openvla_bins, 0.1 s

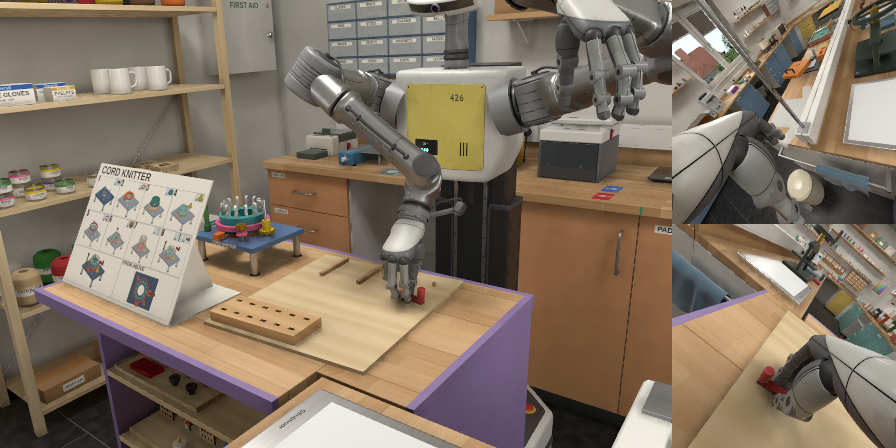R 143 141 1169, 5 95 30, -57 27 -78, 10, tips 16 37 134, 25 62 135, 6 63 135, -11 44 62. L 320 -156 744, 5 95 30, -14 -29 95, 104, tips 9 10 133, 25 -112 135, 7 -113 135, -11 -113 131. Base. Camera 1362, -5 -95 -30

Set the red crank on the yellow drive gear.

128 124 127 128 128 128 0 128 128 128 128 128 128 128 128 128 128 128 128 128 128 128 128 128 128 255 128 128 128 128 128 128 128 128 128 128 128 128 128 128 128
